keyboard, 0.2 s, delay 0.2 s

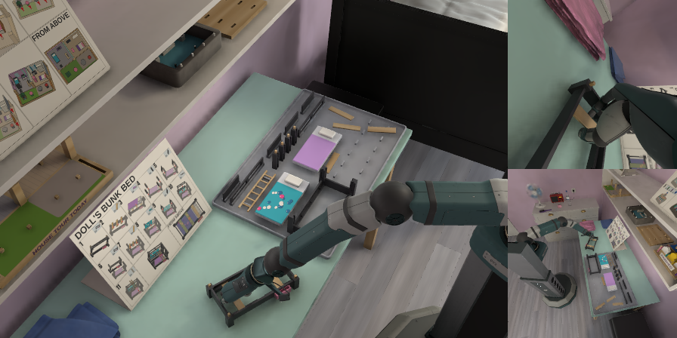R -73 1476 815, -12 94 33, -92 2 -40, 16, tips 15 25 124, 16 65 125, 7 45 63. Base. Camera 1508, -1 75 66, 100 1 0

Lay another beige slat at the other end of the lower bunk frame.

> r11 index 0 1 0
